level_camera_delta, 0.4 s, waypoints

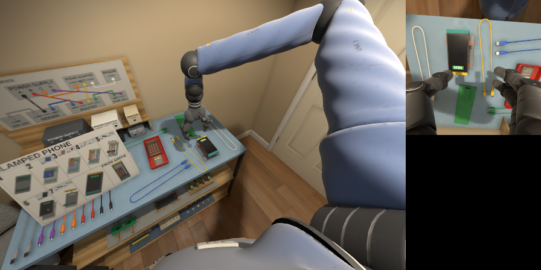R -37 525 539, 0 100 2, -87 1 -50, 86, tips 0 -55 177, 15 53 178, -15 53 178. Base. Head -15 45. Camera 694, 0 71 70, 100 0 0

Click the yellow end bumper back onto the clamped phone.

R503490495499500499501t500500500i500500500m500500500 B500500500
